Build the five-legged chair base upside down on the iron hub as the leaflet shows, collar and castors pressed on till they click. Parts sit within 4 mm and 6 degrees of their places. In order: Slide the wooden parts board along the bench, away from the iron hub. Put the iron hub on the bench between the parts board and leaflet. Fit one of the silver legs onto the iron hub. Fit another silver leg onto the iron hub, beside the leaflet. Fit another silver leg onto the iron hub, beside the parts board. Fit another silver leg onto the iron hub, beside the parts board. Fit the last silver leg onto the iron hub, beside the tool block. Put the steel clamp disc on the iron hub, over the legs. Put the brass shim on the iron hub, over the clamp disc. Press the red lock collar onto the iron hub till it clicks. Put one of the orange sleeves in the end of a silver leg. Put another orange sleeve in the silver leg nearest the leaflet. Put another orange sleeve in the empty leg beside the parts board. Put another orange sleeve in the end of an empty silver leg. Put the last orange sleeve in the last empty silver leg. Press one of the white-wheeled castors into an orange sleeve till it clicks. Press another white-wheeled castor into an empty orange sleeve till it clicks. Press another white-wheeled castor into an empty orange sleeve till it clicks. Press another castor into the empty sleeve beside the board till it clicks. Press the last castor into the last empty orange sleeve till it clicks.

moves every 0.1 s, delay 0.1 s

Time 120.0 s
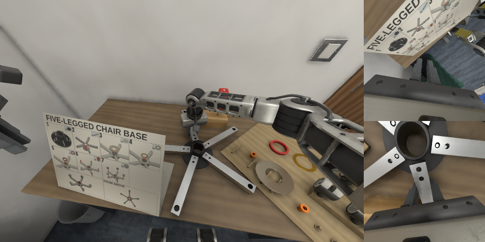C546 R511623345500600500403500476029e567552302 L408559287501600500546500411014e368529232 E500546

R500513500
R500513500
R500511501
R500507501
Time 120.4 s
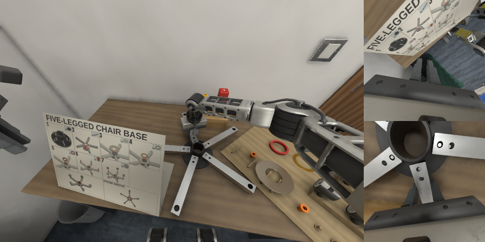C546 R511628345500600500403500476029e565554302 L408559287501600500546500411014e368529232 E500546

hold
hold
R500500500
hold
hold
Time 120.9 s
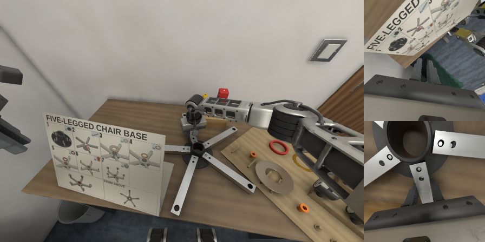C546 R511629345500600500403500476029e565554302 L408559287501600500546500411014e368529232 E500546

hold
R500499500
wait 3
R500499500501500500519
R500500500500500500500
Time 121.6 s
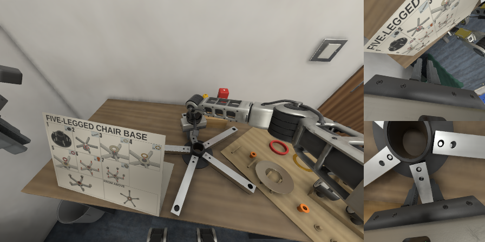C546 R511628345500600500403500476047e566554302 L408559287501600500546500411014e368529232 E500546

hold
R500494500
R500482499500501500500
R508473496500508500500
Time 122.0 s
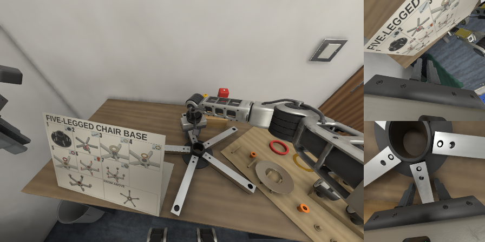C546 R511625345500600500403500477048e566553302 L408559287501600500546500411014e368529232 E500546

R521470490500520500500
R533476485500530500500
R539487482500536500500
R541496481499539500500
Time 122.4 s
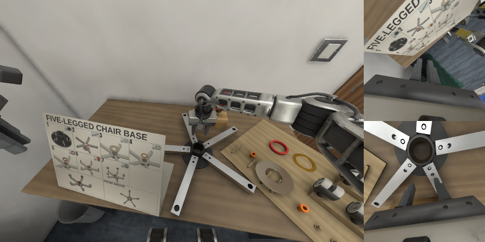C546 R523615339500600501401500516048e582548299 L408559287501600500546500411014e368529232 E500546

R542501480499540500500
R543502479499540500500
R543502480499540500500
R542502480500540500500
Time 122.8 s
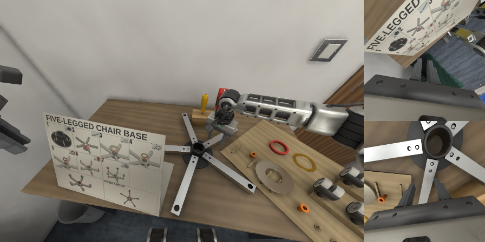C546 R541616330500600500428500569048e599548288 L408559287501600500546500411014e368529232 E500546

R542503480500540500500
R542503480499540500500
R542502480499540500500
R542502480499540500500
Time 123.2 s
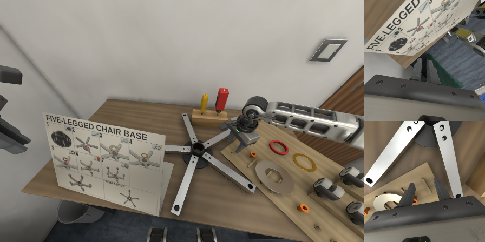C546 R560617322500600500479500598048e612547274 L408559287501600500546500411014e368529232 E500546

R542502480500540500500
R542503480500540499500
R542503480499540499500
R542502480500540500500
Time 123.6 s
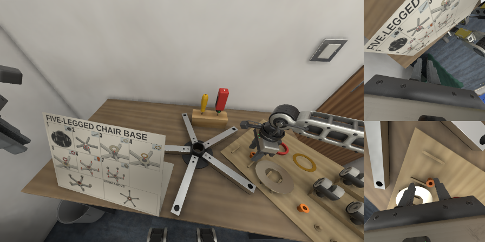C546 R578618313500600500538500592048e622543259 L408559287501600500546500411014e368529232 E500546

R542502480500540500500
R540502481500538500500
R539502482500536500500
R531502485500530500500
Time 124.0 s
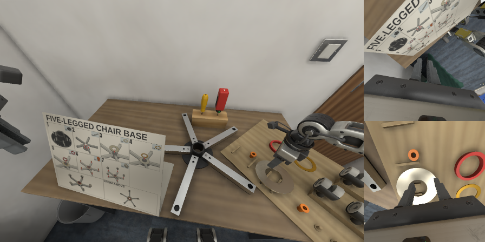C546 R595618305500600500582500557048e626537245 L408559287501600500546500411014e368529232 E500546

R522501490500521500500
R514500494500513500500
R510500495500509500500
R506501496499506500500
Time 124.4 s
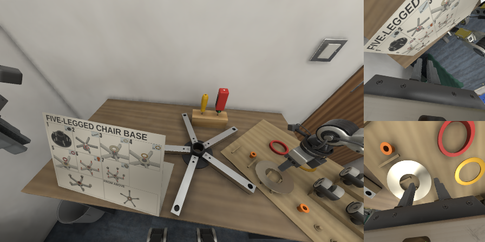C546 R603619301500600500594500535048e627534240 L408559287501600500546500411014e368529232 E500546

hold
hold
hold
hold
R499508500495499501500
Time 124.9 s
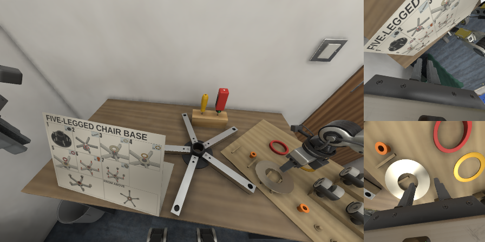C546 R603619301500600500594501533048e627534240 L408559287501600500546500411014e368529232 E500546

R498516499491499502500
R498519499492499502500
R499517498
R500514498
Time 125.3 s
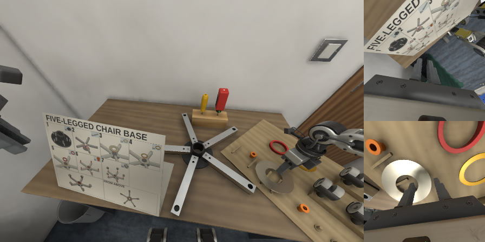C546 R602626300497599490594506534048e626538246 L408559287501600500546500411014e368529232 E500546

R500511498
hold
R500502500
hold
hold
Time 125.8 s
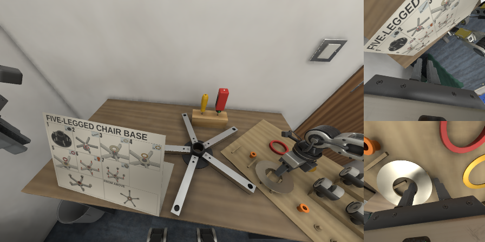C546 R603629300498599490594505534048e626539246 L408559287501600500546500411014e368529232 E500546

R500502500499500500460
R500502500499500500460
R499502500500500501460
R499501500500500501490
R500497500500500501490
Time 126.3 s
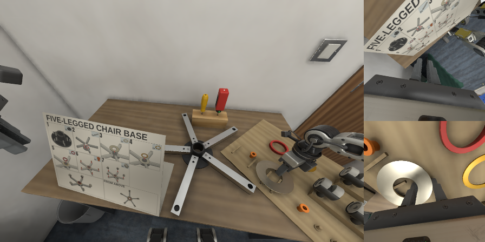C546 R603629300498599490594505534038e626539246 L408559287501600500546500411014e368529232 E500546

R500489501500501501490
R500483503503501500500
R500481504508500499500
R501485504509500498500
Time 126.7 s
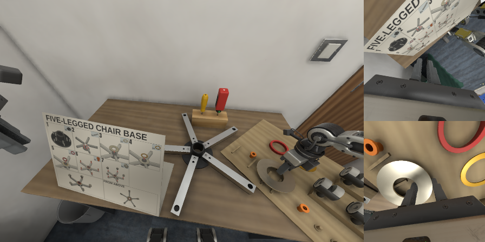C546 R603624301499600493594504533038e627536243 L408559287501600500546500411014e368529232 E500546

R500491502
hold
hold
hold
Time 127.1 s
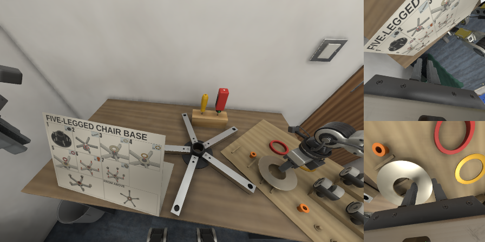C546 R603621301500600500594500533038e627535241 L408559287501600500546500411014e368529232 E500546

R489492501500496501500
R475485503500493502500
R459485505500489501500
R447489506500486501500e495511524
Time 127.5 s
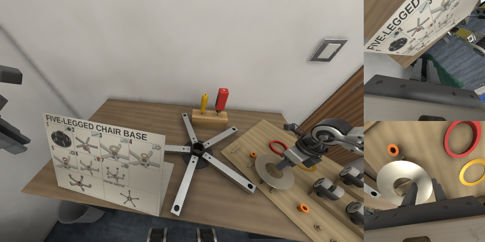C546 R593617303499600500591501542038e627536244 L408559287501600500546500411014e368529232 E500546

R441494506500484501500e491514533
R440497506500484501500e487517538
R442500505499485501500e483519540
R447502505499486501500
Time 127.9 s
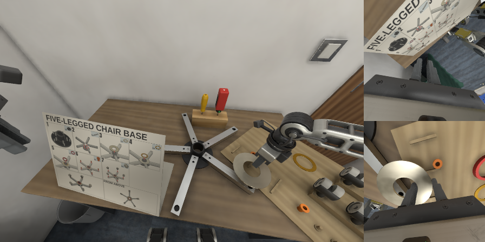C546 R568616305499600500578501562038e621543260 L408559287501600500546500411014e368529232 E500546

R461507504500490501500
R477512502500494501500
R490514500
R497512499
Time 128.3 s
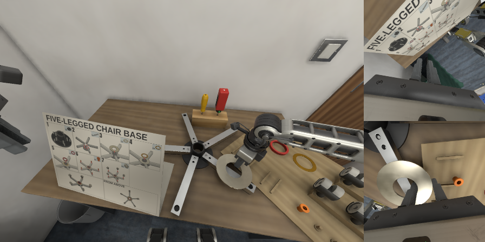C546 R556621306499600500571501570038e616549268 L408559287501600500546500411014e368529232 E500546

R500507500
hold
hold
R500499500500499500500
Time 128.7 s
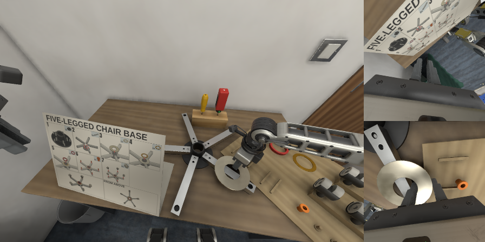C546 R556623306499600500571501570038e615550268 L408559287501600500546500411014e368529232 E500546

hold
R500500500500500500510 L500500500500500500540
R500500500500500500507 L500500500500500500540
L500500500500500500540
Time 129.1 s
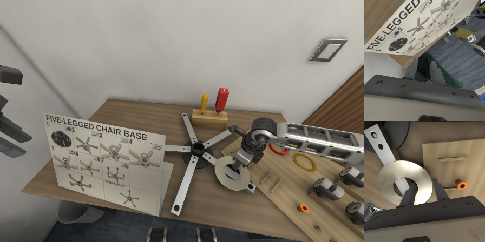C546 R556623306499600500571500571045e615550268 L408559287501600500546500411054e368529232 E500546

L500500500500500500526
hold
hold
R500498500500501500500
R499488500500502499500 L501500501500498500500
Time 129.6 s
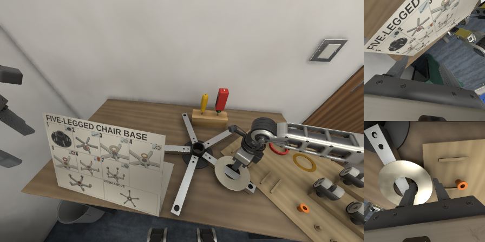C546 R556623306499600500571501571045e615550268 L408559287501600500546500411080e368529232 E500546

R495476501500504499500 L502500502500496500500
R483467505500512499500 L502499503500494500500
R471463509499522499500 L502499504500492501500
R462463511498529499500 L503500505499490501500
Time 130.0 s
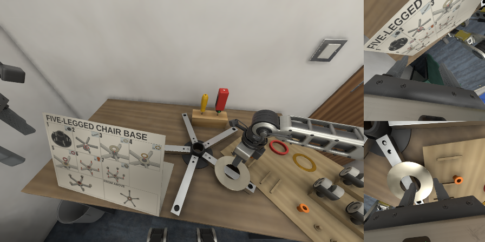C546 R551612308500600500580500560045e612549274 L408559288500600500552500414080e367528234 E500546

R459466512498532499500e469497538 L504500506499488500500
R456468512498534499500 L505499507500485500500
R455469513498535499500 L506499507500484501500
R454470513498536500500 L507499508500483501500
